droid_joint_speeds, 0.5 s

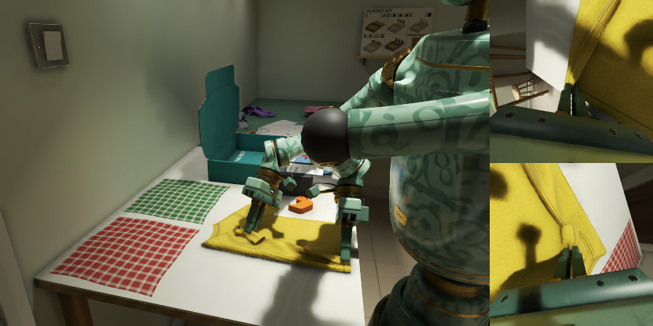R joints 43 37 -57 108 66 -69 -61, 489 -77 802, 35 50 -79, 57 55 60, 6. L joints 91 -15 -123 102 -136 122 65, 281 37 804, 15 60 -78, -20 -76 -62, 4. Torso joints 290. Base. Camera 505 646 1266, 0 -93 -37, -100 0 0

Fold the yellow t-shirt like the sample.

[0.00, 0.08, 0.02, 0.11, 0.04, -0.03, 0.04, 0.69, 0.03, -0.06, 0.04, -0.03, 0.04, 0.04, -0.02, 0.74, 0.000, 0.000, 0.000, 0.000]
